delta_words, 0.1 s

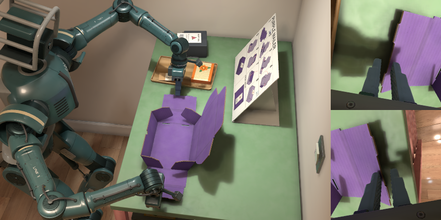R -66 1352 874, 7 95 32, -15 32 -93, 16. L 14 1351 1410, -5 95 -30, -14 -30 -94, 17. Base. Camera 1391, -2 72 69, 100 3 0

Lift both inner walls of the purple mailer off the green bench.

R right 3 down 5 near 10 tipaway 4 close 9 L right 5 down 6 away 8 tipnear 4 tipleft 1 close 10 B500500500
